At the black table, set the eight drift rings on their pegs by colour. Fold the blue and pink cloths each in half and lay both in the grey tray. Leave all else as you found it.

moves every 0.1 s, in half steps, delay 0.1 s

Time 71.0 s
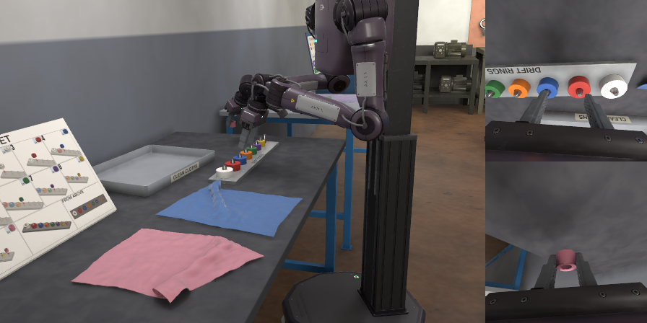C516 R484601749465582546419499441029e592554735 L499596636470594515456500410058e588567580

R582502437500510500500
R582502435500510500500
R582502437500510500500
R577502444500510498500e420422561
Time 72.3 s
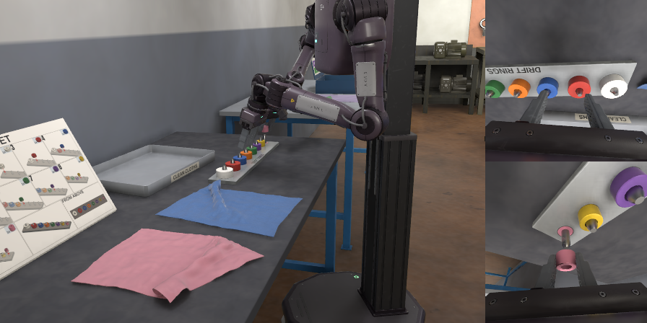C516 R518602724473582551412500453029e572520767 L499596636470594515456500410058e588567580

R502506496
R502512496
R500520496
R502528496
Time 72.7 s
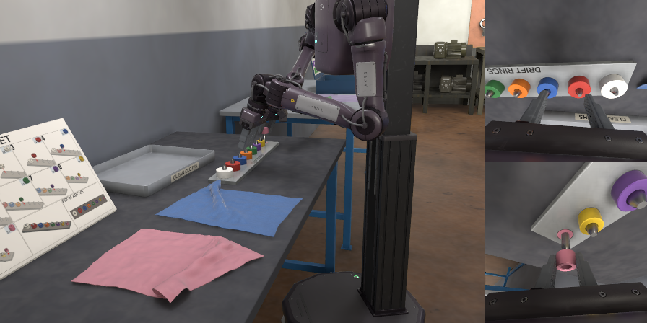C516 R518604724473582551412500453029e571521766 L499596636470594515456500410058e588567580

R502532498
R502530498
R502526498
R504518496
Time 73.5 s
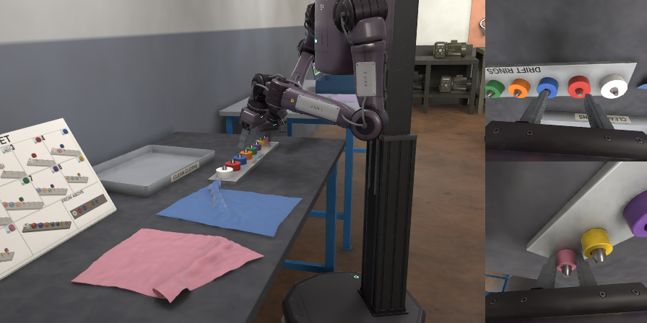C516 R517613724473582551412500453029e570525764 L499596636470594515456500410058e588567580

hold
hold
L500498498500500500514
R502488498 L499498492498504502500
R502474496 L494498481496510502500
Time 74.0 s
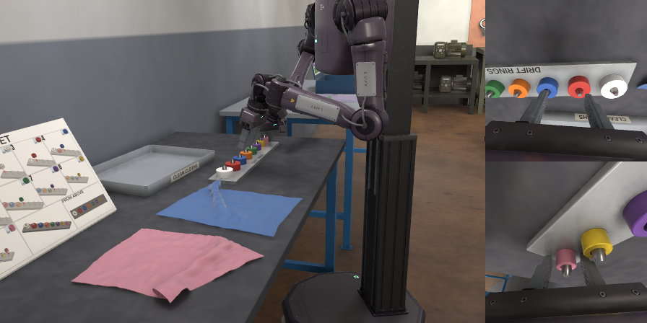C516 R517613724473582551412500453044e570525764 L499596636470594515456500410058e588567581

R501458494500496500500 L487498465492520499500
R499450494502494498500 L484498456490526499500
R498464496 L488498471492516499500
L497498490e496500498
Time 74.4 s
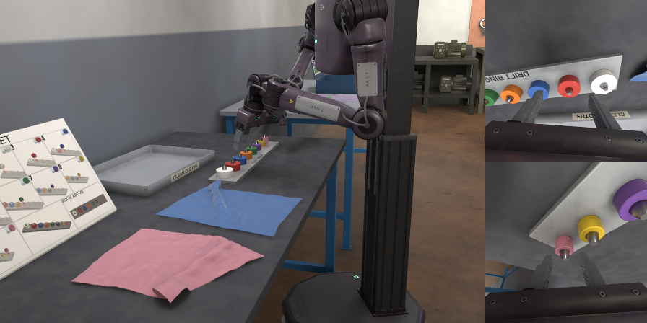C516 R517605723472582550413500451044e571522766 L496595630471595514444495417072e589567586

Le499500484
L502498496500500500500e502500482
Le500500482
hold
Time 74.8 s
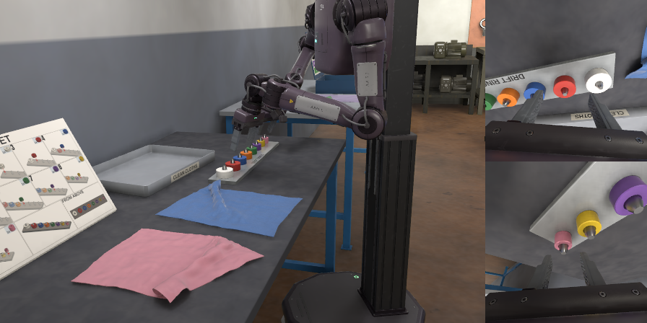C516 R517604723472582550413501451044e571522766 L495595628472595513442494419072e589567585

R502496496500498500528 L500500496500502502500e495500486
R493484485502488498500 L488498473494516501500
R484470471504474494500 L475496442486532499500
R476474458507464489500 L470496429482540498500
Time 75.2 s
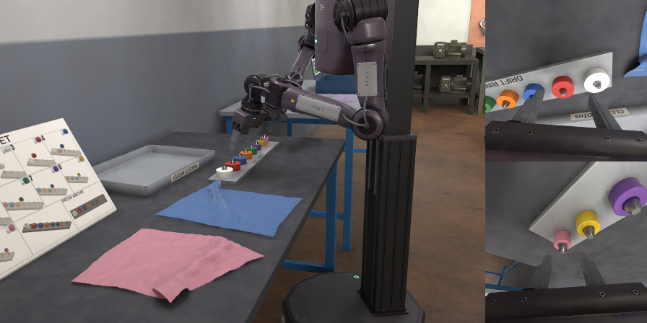C516 R516602722471582550415502447044e570521766 L494595626472595513438492422072e589567583

R470486449509456487500 L470496427482542498500
R471492445509454487500 L468494427482540498500
R471494445509452489500 L468494429480540500500
R471494445509452487500 L468496429480542500500
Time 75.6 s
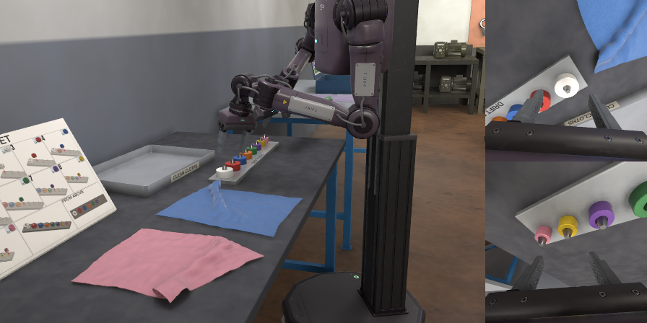C516 R510598711464582544436513424072e567526764 L487594610477597508417485447072e584567590

R469494445509452487500 L468494429482542498500
R471494443509452487500 L474494434484536499500
R471494445509452489500 L477496442486532501500
R473496445509454489500 L483496458490522501500
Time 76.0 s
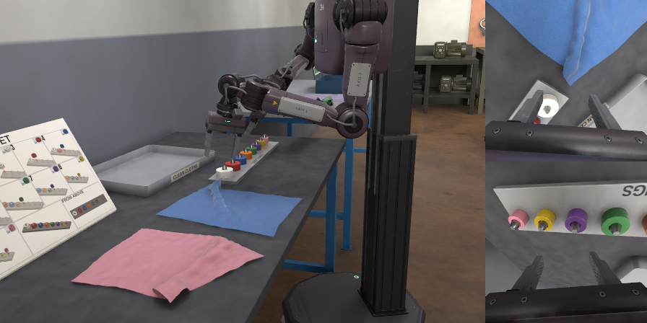C516 R502597699457583535471524407072e565534759 L480594595479598501405480477072e576567591

R473494445509454487500 L490496475494512499500
R473494445509452487500 L497498488496506500500
R473496445509452487500
R473496445509452489500
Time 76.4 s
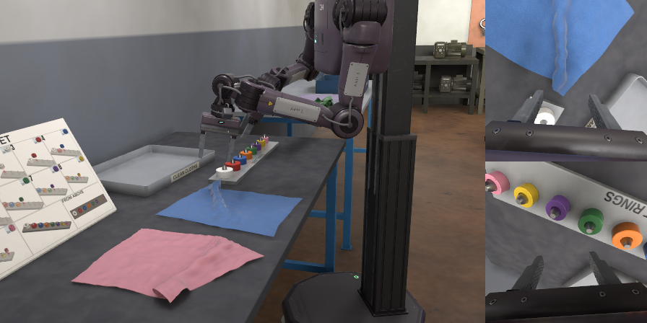C516 R496596689455585526504531405072e566544751 L477593589480598498403479490072e573567590

R473494445509452489500
R473494445509452487500
R473496445509452487500
R475496446511452489500
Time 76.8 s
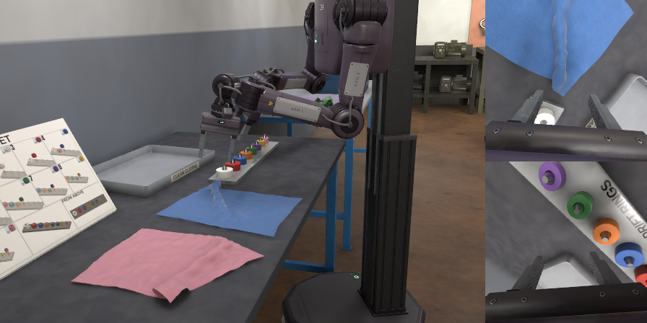C516 R489596675456589514545535418072e569556736 L477593589479598498403479490072e573567590

R475494446511452489500
R473494445509452487500
R474494448509452487500
R476494448509452487500
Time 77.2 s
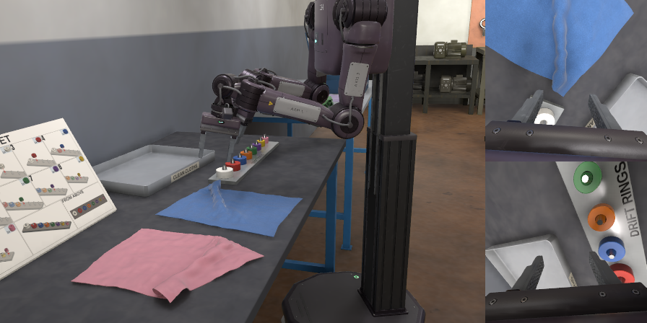C516 R483595664461592507572535440072e569565717 L477593589479598498403479490072e573567589

R474494448509454487500
R474494448509454489500
R476494450509452489500
R478496456509456489500
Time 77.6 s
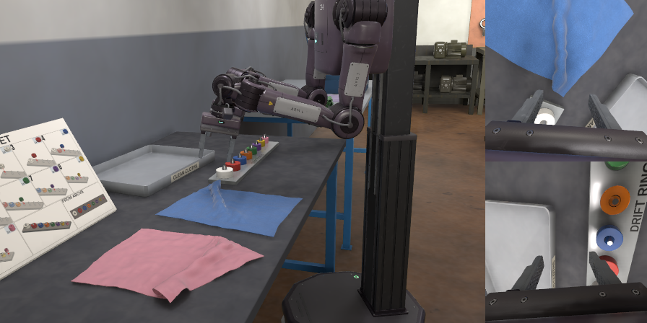C516 R476594651471596500593529477072e563567697 L477593588479598498403479490072e573567589

R481496460507464491500
R486496473504474494500
R493496485504484496500
R499498494502492498500
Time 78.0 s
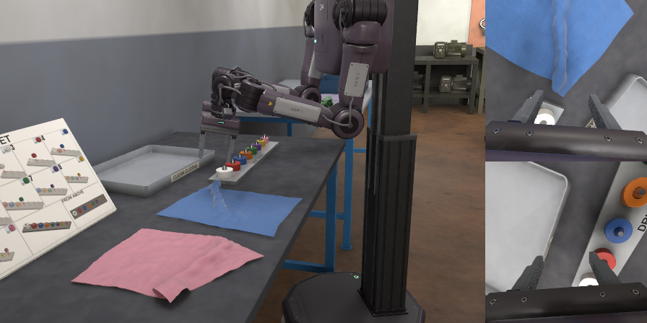C516 R472593643478597498597522504072e556565686 L477593588479598498403479490072e573567590

hold
hold
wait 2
R502498502
R502500504 L500498502
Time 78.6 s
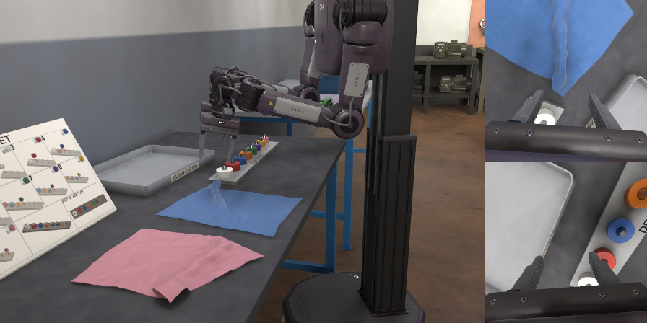C516 R471593641479598498597521510072e555564684 L477593588479598498403479490072e573567590

hold
hold
hold
R502494502 L502494500
R502482502e496482496 L502482500e498484500
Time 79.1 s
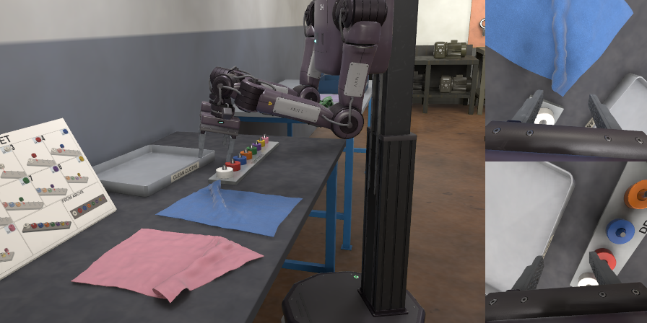C516 R471593642479598498597521510072e555565685 L476593589479598498403479490072e573567590

R502466500e496464496 L502466500e498466498
R502454500e496456498 L502454502e496458500
R504448500e497458494 L504450502e494458503
R502452500e496458496 L502452500e494460501
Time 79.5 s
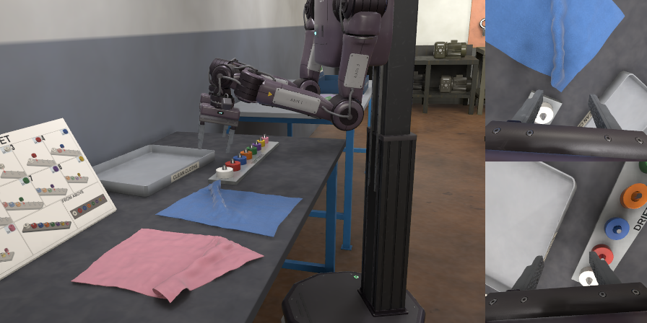C516 R471585642479598498597521510072e555558684 L476585589479598498403479490072e573561590

R502458502e496460500 L502458500e496460500
R502468502e496460504 L502466502e498460498
R502482500e495470508 L502482502e501470494
Le501488494
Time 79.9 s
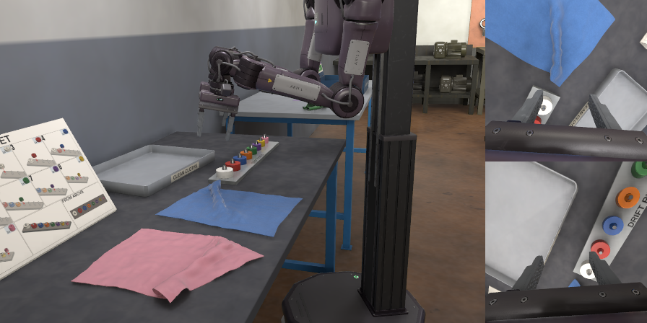C516 R471577642479598498597521510072e555549683 L476577589479598498403479490072e572552590

hold
hold
L502496500
L502496500
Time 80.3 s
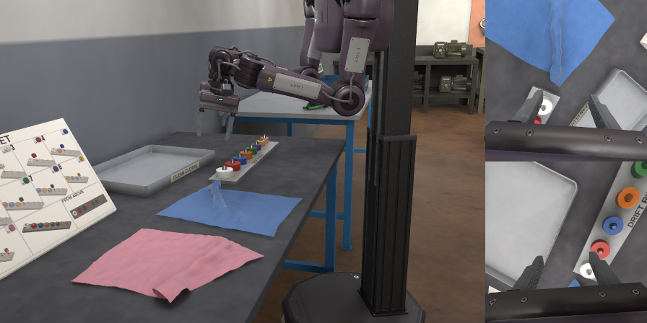C516 R471577642479598498597521510072e555548684 L476577589479598498403479490072e573550589

B499502499
B498508495
B496516491
B494523486
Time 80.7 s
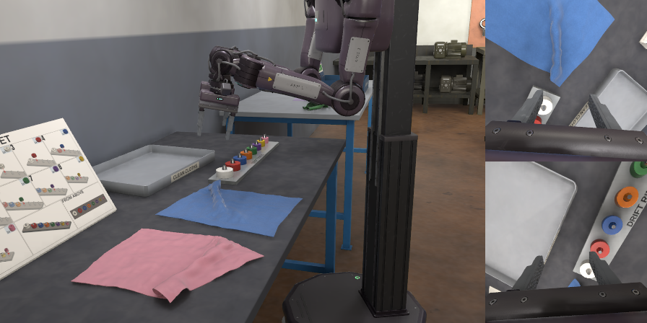C516 R471577642479598498597521509072e556548683 L476577589479598498403479491072e573550588

B492529483
B490536479
B489542475
B488547472
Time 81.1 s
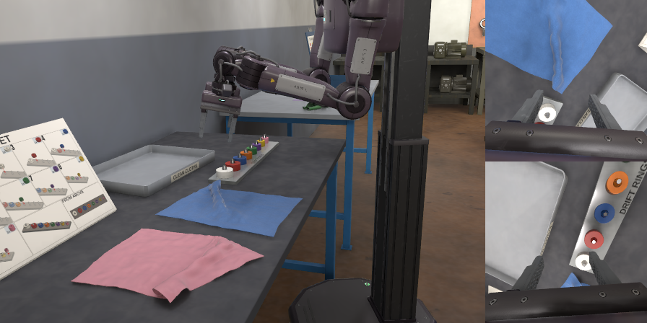C516 R476577635479598499598521504072e562548673 L478577582479598499402479496072e575550577

B487551470
B486555467
B485559465
B485561464
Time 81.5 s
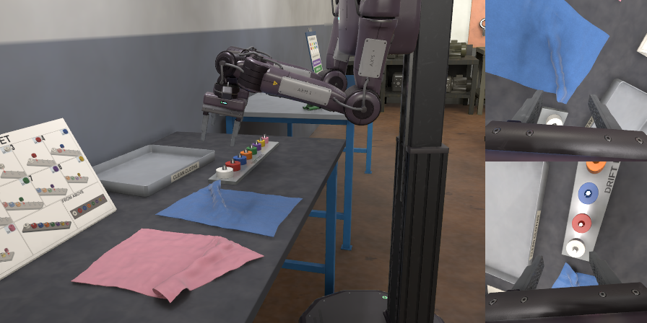C516 R485577623479598501598521493072e573548653 L481577570479598501402479507072e576550557

B485563463
B484564462
B484564462
B484563462
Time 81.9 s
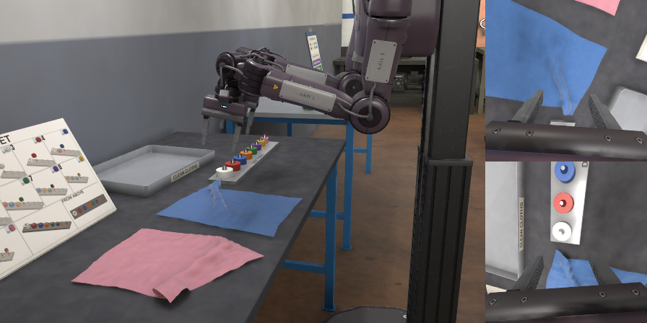C516 R492577608479598504596521482072e583548628 L483577555480598504404479518072e576550532

B485562463
B485559465
B486556467
B487551469
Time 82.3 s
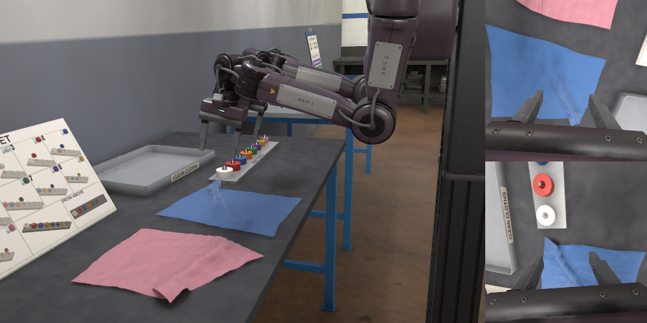C516 R497577594480598506594521472072e591548602 L482577543480598506406479527072e572550508

B488547472
B489542475
B491536478
B492529482
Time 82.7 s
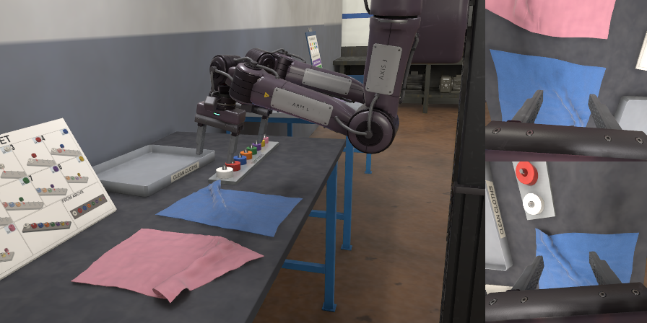C516 R501577581481598508591521463072e594548582 L481577531481598508409479537072e567550489

B494523486
B495517491
B497509495
hold
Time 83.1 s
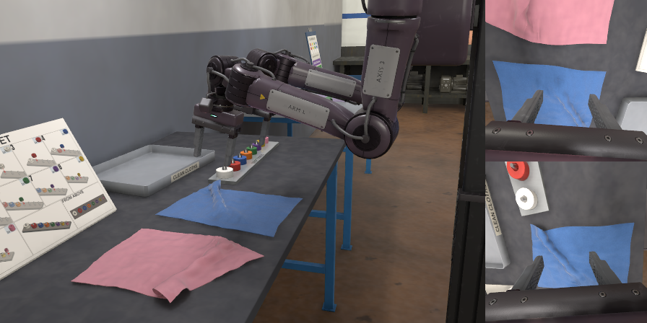C516 R502577576481598509589521460072e596548571 L480577527481598509411479540072e564550480

hold
hold
hold
hold
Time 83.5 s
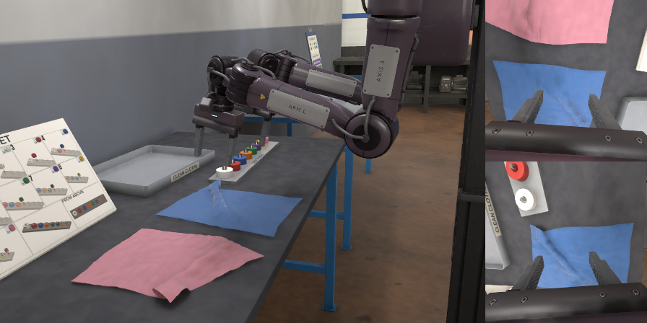C516 R502577576481598508589521460072e596548571 L480577528481598508411479540072e564550480

R501506497 L501506497
R500516500499500498500 L502516499499500498500
R499530503497498495500 L502530504497498495500
R497544504497498493500 L501542506497498493500
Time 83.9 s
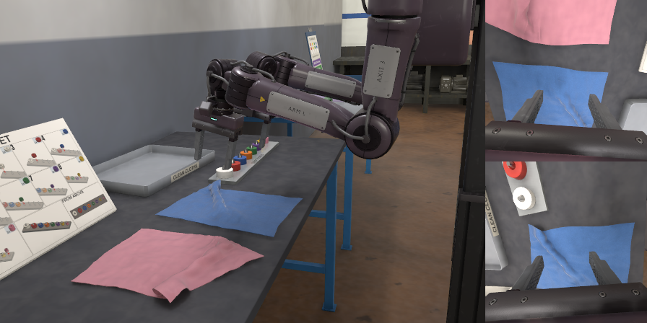C516 R502579576482598508589520460072e596548572 L480579527482598508410481540072e564550479

R495556503497498493500 L501556506497498493500
R495562503496498491500 L502562504496498491500
R496564500496498491500 L502564504498498490500
R496564500496496491500 L500564504498498490500
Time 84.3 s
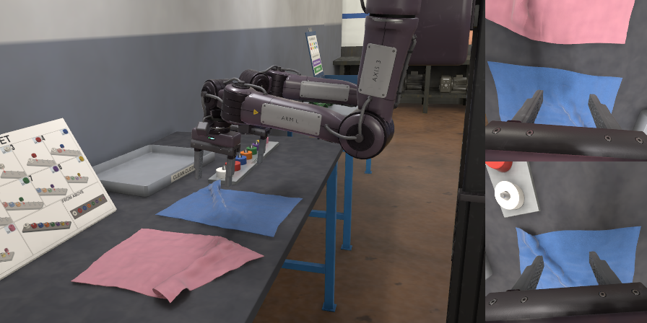C516 R500593576489599505591512461072e593547575 L480593528489599505409488539072e561550478

R495564503496496491500 L500566504496496491500
R495562503496498491500 L501564506496496491500
R496556502496498491500 L502556504497498493500
R496546502497498493500 L502546504497498493500
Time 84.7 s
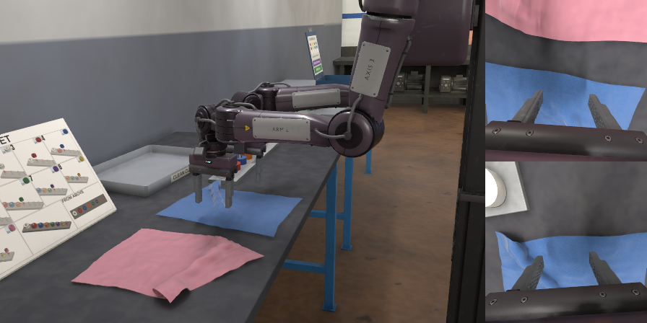C516 R499607577497600501593504463072e588545579 L480607530497600501407496537072e556549478

R497532499 L503532501
R500518500499500498500 L503518501499500498500
R503506501 L503508501
R502500499500500500500
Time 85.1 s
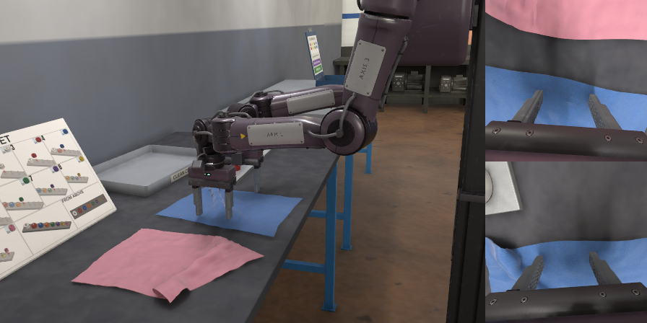C516 R498614577500600500593500463072e584543581 L479614530500600500407500536072e553548479

R502498499
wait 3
R503500501 L502500499
R503504501 L502504499
R503510501 L502510499
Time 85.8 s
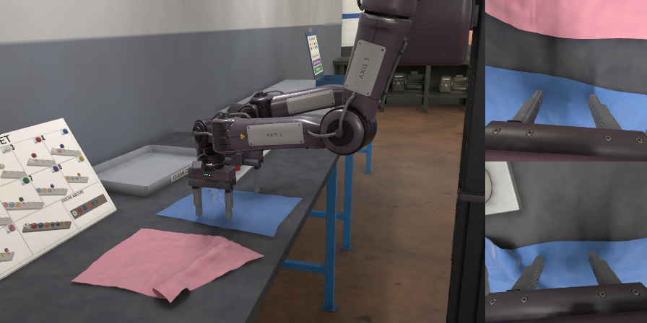C516 R498614577500600500593500463072e584543581 L479614530500600500407500536072e553548479

R503514501 L501514497
R504516503 L501516497
R503516501 L502516499
R503512501 L502510499
